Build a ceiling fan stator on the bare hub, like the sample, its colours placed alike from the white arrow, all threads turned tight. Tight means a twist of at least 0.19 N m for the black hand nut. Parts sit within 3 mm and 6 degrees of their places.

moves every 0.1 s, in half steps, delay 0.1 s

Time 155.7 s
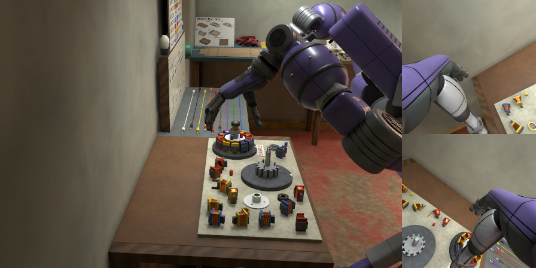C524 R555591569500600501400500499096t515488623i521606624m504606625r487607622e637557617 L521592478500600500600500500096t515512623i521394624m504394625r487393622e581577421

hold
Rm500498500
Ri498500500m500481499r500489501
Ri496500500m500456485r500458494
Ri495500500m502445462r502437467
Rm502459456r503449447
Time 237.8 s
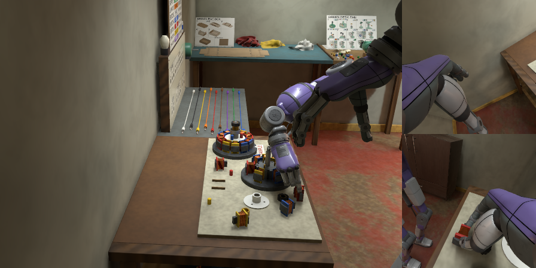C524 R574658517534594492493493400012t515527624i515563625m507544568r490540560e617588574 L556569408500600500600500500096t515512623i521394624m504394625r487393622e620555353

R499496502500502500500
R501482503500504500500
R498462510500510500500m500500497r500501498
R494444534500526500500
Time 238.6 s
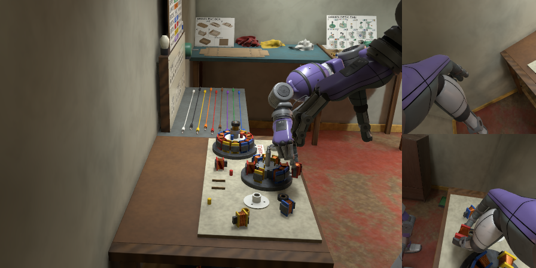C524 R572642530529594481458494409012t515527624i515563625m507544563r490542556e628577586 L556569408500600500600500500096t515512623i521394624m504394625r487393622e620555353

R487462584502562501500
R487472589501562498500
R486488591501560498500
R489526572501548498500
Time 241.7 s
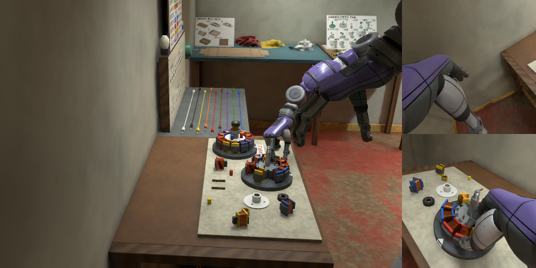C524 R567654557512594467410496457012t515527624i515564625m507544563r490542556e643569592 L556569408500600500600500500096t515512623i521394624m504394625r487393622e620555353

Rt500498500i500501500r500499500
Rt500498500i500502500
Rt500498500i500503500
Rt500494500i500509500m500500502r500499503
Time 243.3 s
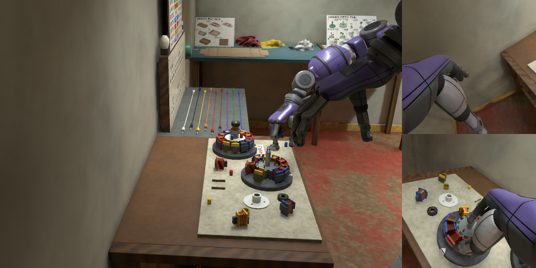C524 R569640554509596473410496456025t515519625i515575625m507544574r490540566e648559595 L556569408500600500600500500096t515512623i521394624m504394625r487393622e620555353

R527466418520496509500
R518488419518498509500
R513502422517498511500
R507514409523496513500
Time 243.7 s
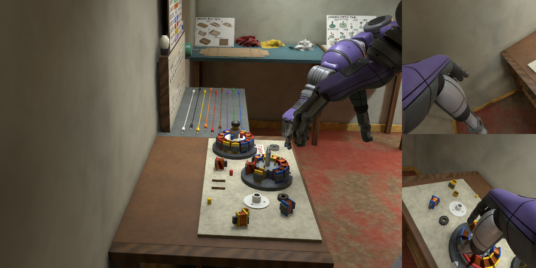C524 R575632538503599489412497453025t515519625i515575625m507544574r490540566e650556595 L556569408500600500600500500096t515512623i521394624m504394625r487393622e620555353

R496528392529496515500
R482542385530498517500
R468552382527496518500e401636422
R461558397526496516500e412616409
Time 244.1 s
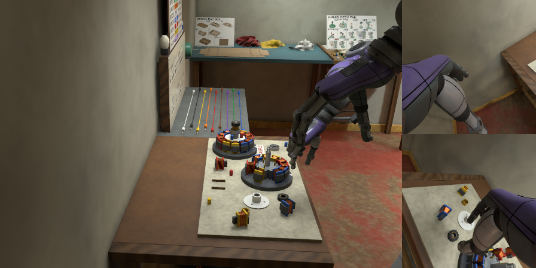C524 R573639514491599510413497450025t515519625i515575625m507544574r490540566e636575589 L556569408500600500600500500096t515512623i521394624m504394625r487393622e620555353

R458562415522498514500e431594409
R468556442516498510500
R482550468509498503500
R490532488506498502500
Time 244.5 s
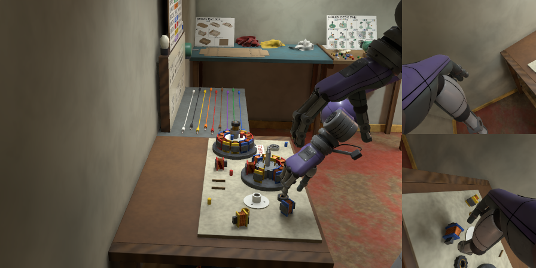C524 R565651498482596523414496448025t515519625i515575625m507544574r490540566e621596571 L556569408500600500600500500096t515512623i521394624m504394625r487393622e620555353

R497516497
hold
hold
hold
R498514499t501506500i500495500
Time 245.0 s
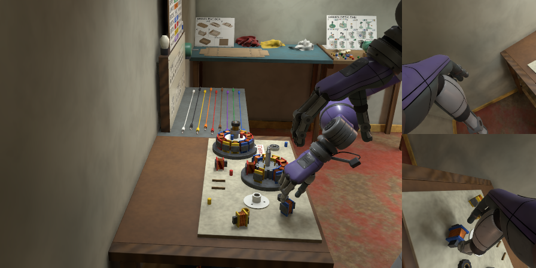C524 R564654497481595524415497448025t515519625i515575625m507544574r490540566e620599568 L556569408500600500600500500096t515512623i521394624m504394625r487393622e620555353

R498524499
R498520499i500495500
R500510500499500502500t500505500i500495500
Rt500505500i500495500
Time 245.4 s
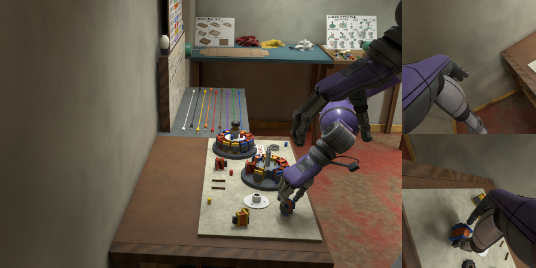C524 R564657497481595525415497448017t515525625i515570625m507544574r490540566e621600567 L556569408500600500600500500096t515512623i521394624m504394625r487393622e620555353

Rt500500499i500495500
Rt500503499i500498499
Rt501509498i501493498m500500498r500500499
Rt501515497i501489497m500500497r500500497
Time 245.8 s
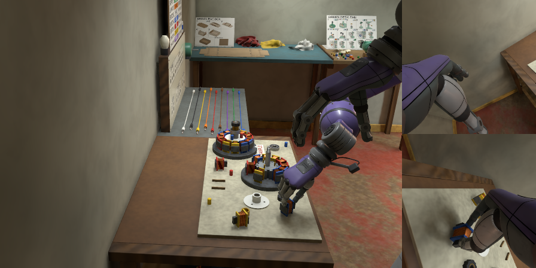C524 R564658497481595524415496448015t515525624i515566626m507544574r490540566e621600567 L556569408500600500600500500096t515512623i521394624m504394625r487393622e620555353

Rt502517496i502486496m500500497
Rm500500497r500500497
Rt502516496m500500497r500500497
Ri502487496m500500497
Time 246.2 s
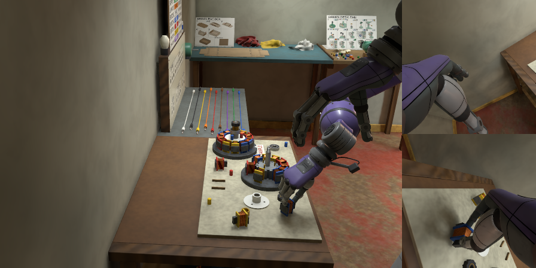C524 R564658497481595524415496448011t515528624i516564625m507544571r490540563e621600567 L556569408500600500600500500096t515512623i521394624m504394625r487393622e620555353

Rm500500497r500500497
R498498499
R497484501500502500500t501511498i501491498m500500497r500501497
R492464504500506500500t501507499i500495499m500500497
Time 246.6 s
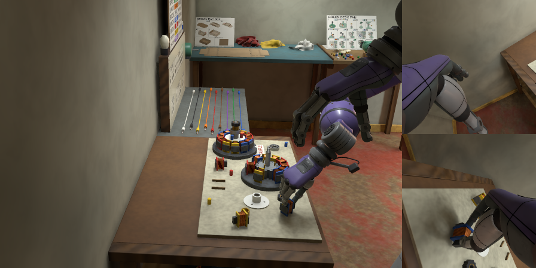C524 R564658497481595524415496448011t515528624i516564625m507544567r490541559e621600567 L556569408500600500600500500096t515512623i521394624m504394625r487393622e620555353

R474446518502516501500r500501499
R455436537503528499500r500501500
R438432560501542498500i501493498
R431440579501552498500t500509498i501491498e472472501
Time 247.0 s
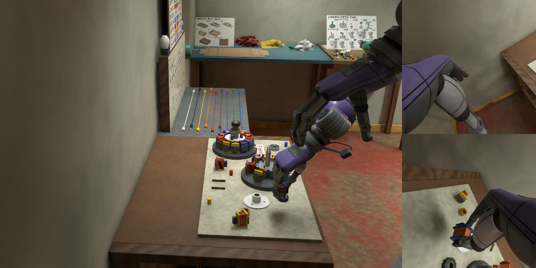C524 R557645502485595528408497462012t515528625i515565625m507544564r490542557e618597568 L556569408500600500600500500096t515512623i521394624m504394625r487393622e620555353

R432448594501558498500t501510497i502490497m500501499r500501499e474472501
R440456602501562498500t501512497i502489497e480476503
R454468609501562496500t501513496i502487496e489480507
R466478617501560498500t501515496i502486496m500500499r500500499e498482510
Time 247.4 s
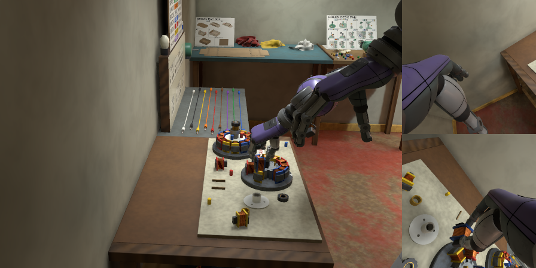C524 R545636521498595530400498500012t515528625i516565625m507545564r490543557e613591569 L556569408500600500600500500096t515512623i521394624m504394625r487393622e620555353

R482494627501560498500e510484519
R496514622501554498500e517490519
R505540599503546499500e517502512
R508558567503534499500
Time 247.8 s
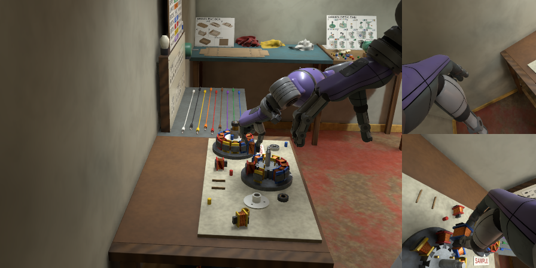C524 R541635549515595527411501546012t515528624i516565625m507545563r490543556e615588572 L556569408500600500600500500096t515512623i521394624m504394625r487393622e620555353

R508562537502520501500
R503544510
R500526500500500500500
Rt501510498i501491498
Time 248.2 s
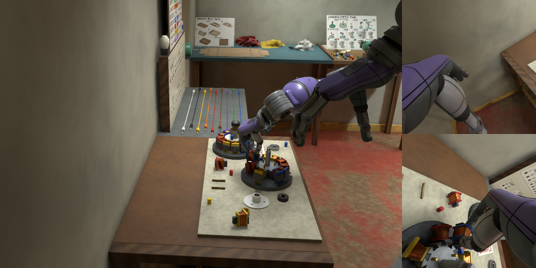C524 R543646556518595525418501557012t515528624i516565625m507545563r490543556e617591572 L556569408500600500600500500096t515512623i521394624m504394625r487393622e620555353

R501500498t501506499i500494499
Rm500500501r500500501
Rm500500502
R503502499502500501500i501493498
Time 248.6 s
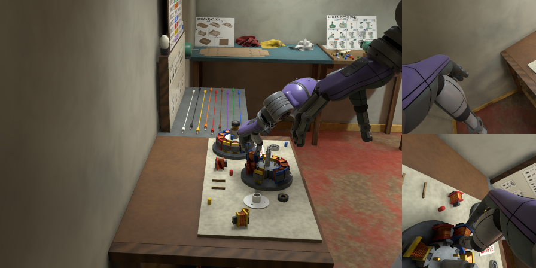C524 R543647556518595525418501557012t515528625i515566626m507545563r490543556e617592572 L556569408500600500600500500096t515512623i521394624m504394625r487393622e620555353

R503504499
R503506499
R500508500
R500510500
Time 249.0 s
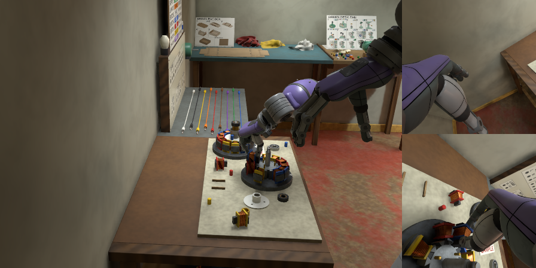C524 R543648556518595526418500557012t515527625i515565625m507545564r490543557e617592571 L556569408500600500600500500096t515512623i521394624m504394625r487393622e620555353

R500512500t500507498r500499501
R500512500
R500512500
R500510500
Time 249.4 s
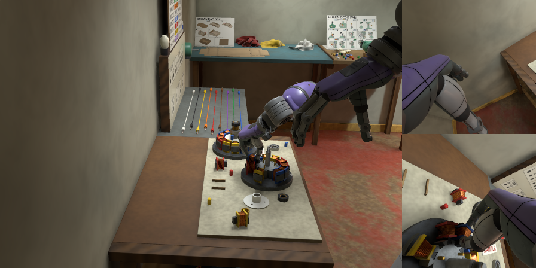C524 R543650556518595526418500557013t515527624i515565625m507545564r490542558e618593571 L556569408500600500600500500096t515512623i521394624m504394625r487393622e620555353

R500510500
R500512500
R500512500
hold
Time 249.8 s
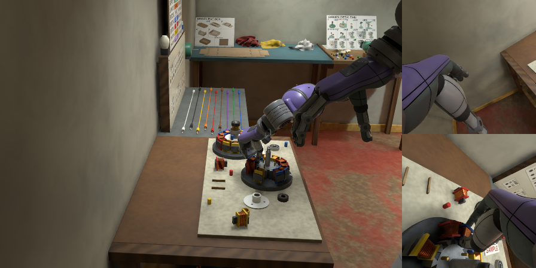C524 R543653556518595526418500557013t515527624i515565625m507545564r490542558e618594570 L556569408500600500600500500096t515512623i521394624m504394625r487393622e620555353

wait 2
R500500500t500503499i500497499
Rt500501500i500499500
Rt500499500i500501500
R500500500t500498500i500502500
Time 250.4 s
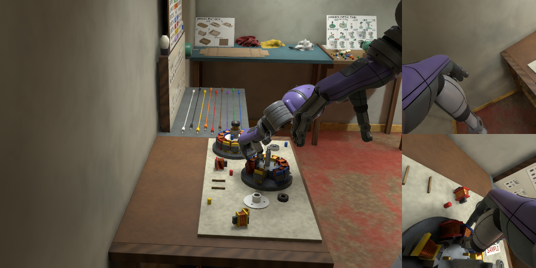C524 R543654556518595526418500557013t515527624i515566625m507545565r490542558e618594570 L556569408500600500600500500096t515512623i521394624m504394625r487393622e620555353

Rt500498500i500502500
Rt500497500i500503500
Rt500494500i500506500m500499503r500499503
Ri500506500m500499505r500499505
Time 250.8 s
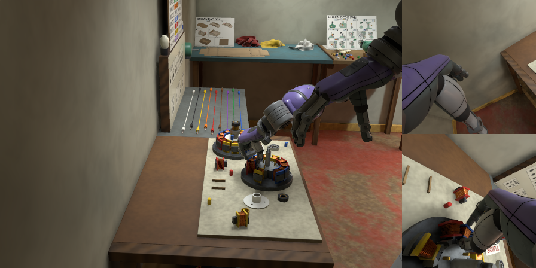C524 R543654556518595526418500557016t514525624i515568625m507545565r490542558e618594570 L556569408500600500600500500096t515512623i521394624m504394625r487393622e620555353

Rt501494500m499500506r500499506
Rm499500506r500499505
Rt501499500
Rm500499503r500500502
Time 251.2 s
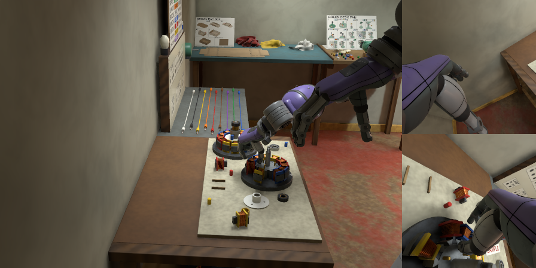C524 R543654556518595526418500557025t515519624i515574625m506544571r490540564e618594570 L556569408500600500600500500096t515512623i521394624m504394625r487393622e620555353

hold
R500498500
R500490500
R497476501499498502500
R487470508492488505500
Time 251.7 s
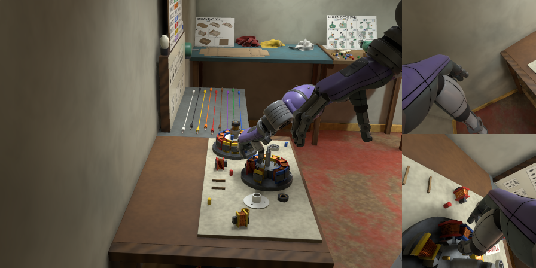C524 R543653556518595526418500557025t515519624i515574625m506543574r490540566e618594570 L556569408500600500600500500096t515512623i521394624m504394625r487393622e620555353

R465476519478474513500
R452488527468466518500t500501500
R449496528463462519500
R448500526460460517500
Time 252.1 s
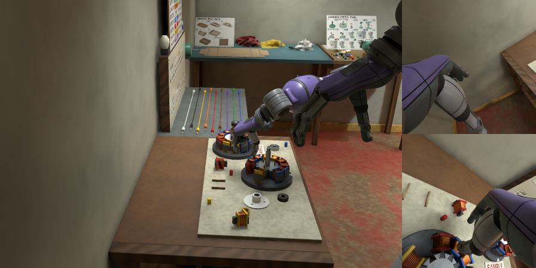C524 R536648559507599515410500543025t515519624i515574625m506543574r490540566e622589576 L556569408500600500600500500096t515512623i521394624m504394625r487393622e620555353

R450504527459458515500
R450508527462462512500
R451510529465468509500
R453512525468472507500
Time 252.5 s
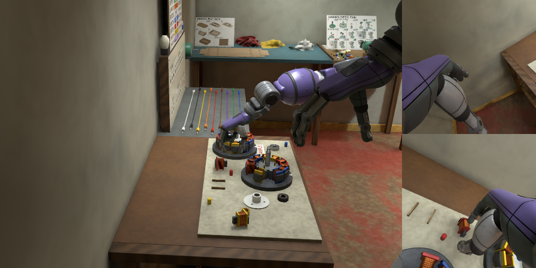C524 R525649563498599487401500514024t515519624i515574625m506543574r490540566e623586579 L556569408500600500600500500096t515512623i521394624m504394625r487393622e620555353

R461516520474476508500
R474524512483482505500
R488518504490490503500
hold
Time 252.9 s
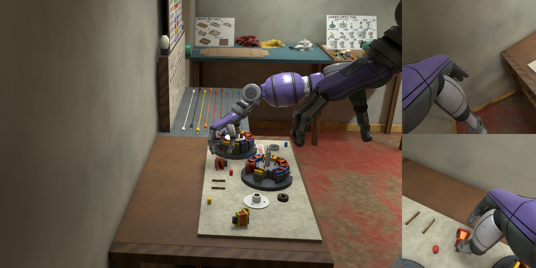C524 R517653567499594467400497496024t515519624i515574625m506543574r490540566e611589568 L556569408500600500600500500096t515512623i521394624m504394625r487393622e620555353

hold
hold
hold
R500502500
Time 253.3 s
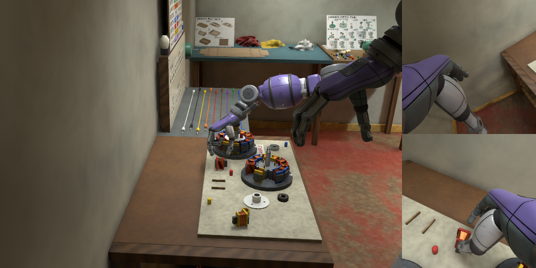C524 R517654567498594465400496495024t515519624i515574625m506543574r490540566e609589566 L556569408500600500600500500096t515512623i521394624m504394625r487393622e620555353

R500506500t500504500i500496500
R500520500t500505500i500495500
R500524500i500495500
R500518500t500504500i500495500
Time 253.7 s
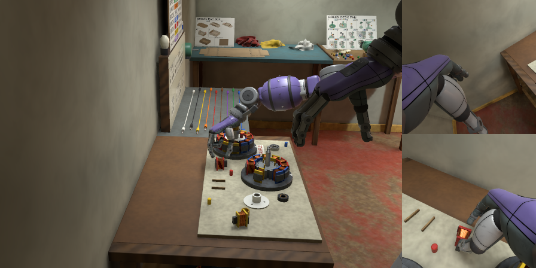C524 R517657567499594466400497495019t515523624i515571625m506543574r490540566e608590565 L556569408500600500600500500096t515512623i521394624m504394625r487393622e620555353

Rt500504500i500495500
Rt500504500i500495500
Rt500499500i500495500
Rt500504499i500496499
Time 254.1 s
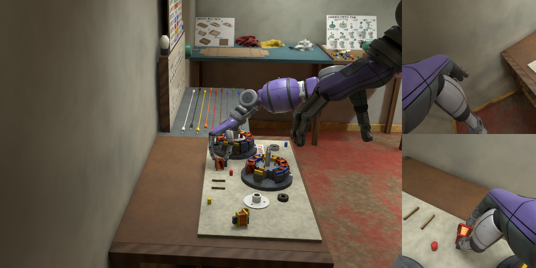C524 R517658567498594465400496495014t515526625i515567626m506543574r490540566e607590563 L556569408500600500600500500096t515512623i521394624m504394625r487393622e620555353

Rt500508498i501493498m500500498r500500498
Rt501510498i501493498m500500497r500500497
Rt500511498i501491498m500500497
Rt501512497i501489497m500500497r500500497
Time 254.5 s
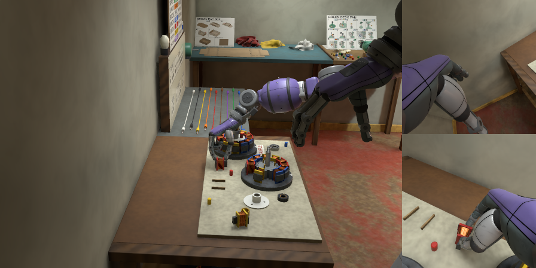C524 R517658567498594466400496495012t515527624i516565625m506543572r490541564e607590563 L556569408500600500600500500096t515512623i521394624m504394625r487393622e620555353

Rt501512497i502488496m500500497r500500497
Rt501514497i502486496m500500497
Rt501515496i502485495m500500497r500500497
R500494500
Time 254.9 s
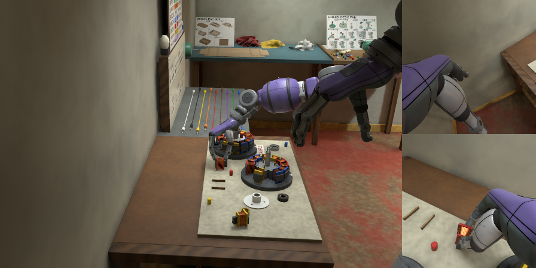C524 R517658567498594466400497495011t515528624i516564625m506543568r490541561e607590563 L556569408500600500600500500096t515512623i521394624m504394625r487393622e620555353

R501480498i502486496m500500497r500501497
R506464494500496500500
R521448482501488498500
R540440466501478498500i502485496m500501498r500501499e550478556
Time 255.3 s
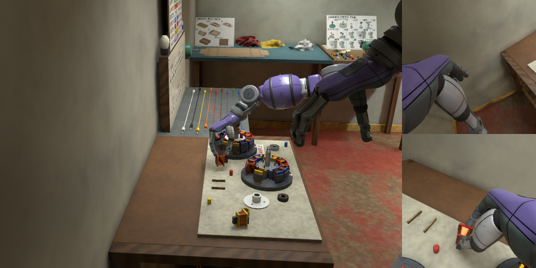C524 R518652566499594466400497492011t515528624i515565625m506543565r490541557e610589567 L556569408500600500600500500096t515512623i521394624m504394625r487393622e620555353

R559436449500470500500e555472560
R574442437499464497500
R581454429497462497500
R578478432497466497500
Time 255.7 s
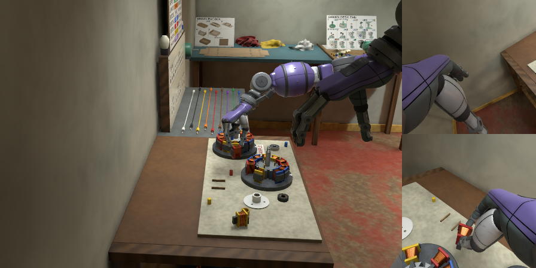C524 R531640554508594468405498470011t515528624i515565626m506544563r490542557e621584579 L556569408500600500600500500096t515512623i521394624m504394625r487393622e620555353

R556516450498476499500
R532542471498486499500
R513546488
R503534499
